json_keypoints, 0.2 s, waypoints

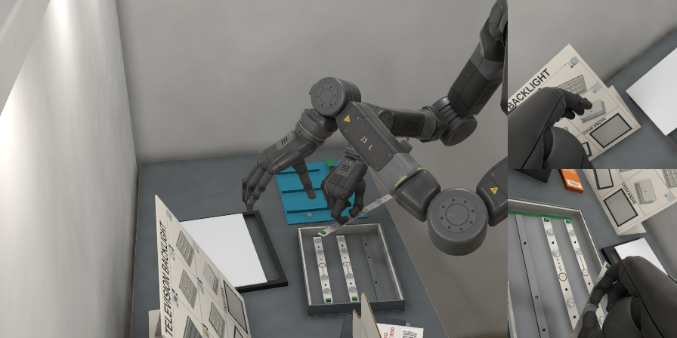R 392 -116 877, -2 -2 -100, 76 65 -3, 4, tips 18 33 107, 18 58 108, 6 45 63, -10 43 56, -22 41 51. L 553 64 1053, 0 0 -100, -100 0 0, 96, tips 15 12 123, 21 -106 124, 4 -106 125, -13 -107 122, -28 -104 102. Base. Camera 685 1439 1827, -5 -89 -46, -99 9 -5
{"right": {"points": [394.8, -112.9, 997.1, 382.9, -123.4, 877.6, 400.9, -108.1, 876.8], "thumb": [18.1, 32.8, 106.9], "index": [18.3, 57.7, 108.3], "middle": [6.5, 45.3, 62.6], "ring": [-10.5, 42.6, 56.1], "little": [-22.0, 41.4, 51.0]}, "left": {"points": [553.7, 63.7, 1173.1, 495.5, 63.9, 1053.2, 611.5, 63.9, 1053.0], "thumb": [15.1, 12.0, 123.1], "index": [21.1, -105.6, 124.2], "middle": [4.0, -106.2, 125.3], "ring": [-12.5, -106.9, 121.5], "little": [-28.1, -104.4, 102.2]}, "base": [0.0, 0.0, 0.000]}

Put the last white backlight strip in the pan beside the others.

{"right": {"points": [383.1, -72.6, 996.0, 375.4, -84.4, 876.4, 386.5, -67.7, 875.7], "thumb": [18.4, 39.1, 103.6], "index": [19.5, 50.5, 104.6], "middle": [6.5, 44.4, 63.2], "ring": [-10.7, 42.8, 55.9], "little": [-21.3, 40.6, 51.7]}, "left": {"points": [553.9, 63.9, 1173.0, 495.6, 64.0, 1053.1, 611.6, 64.0, 1052.9]}}
